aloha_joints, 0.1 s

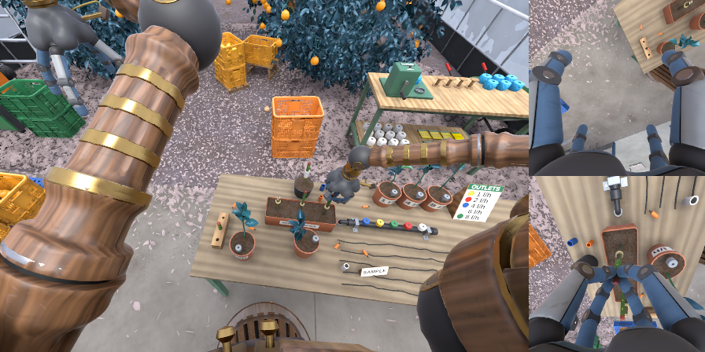R joints 66 91 -126 114 70 -51 -58, 570 -381 266, 10 4 -99, -39 92 0, 11, tips 0 -15 178, 14 -1 179, 0 16 179, -17 0 179. L joints -31 110 81 85 -109 -100 33, 720 377 756, 0 0 -100, 0 -100 0, 195, tips 0 110 179, 110 0 179, 0 -110 179, -110 0 179. Torso joints 673. Base. Camera 114 -13 1060, 61 -8 -79, -13 -99 0
[-0.539, 1.912, 1.415, 1.486, -1.900, -1.745, 0.568, 1.00, 0.000, 0.110, 0.179, 0.110, 0.000, 0.179, 0.000, -0.110, 0.179, -0.110, 0.000, 0.179, 1.145, 1.593, -2.204, 1.987, 1.230, -0.890, -1.011, 0.06, 0.000, -0.015, 0.178, 0.014, -0.001, 0.179, 0.000, 0.016, 0.179, -0.017, 0.000, 0.179, 0.673, 0.000, 0.000, 0.000]

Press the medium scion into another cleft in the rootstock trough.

[-0.539, 1.911, 1.416, 1.487, -1.899, -1.744, 0.567, 1.00, 0.000, 0.110, 0.179, 0.110, 0.000, 0.179, 0.000, -0.110, 0.179, -0.110, 0.000, 0.179, 1.154, 1.633, -2.163, 2.026, 1.271, -0.918, -0.993, 0.07, 0.000, -0.017, 0.177, 0.015, -0.001, 0.178, 0.000, 0.017, 0.178, -0.018, 0.000, 0.178, 0.674, 0.000, 0.000, 0.000]
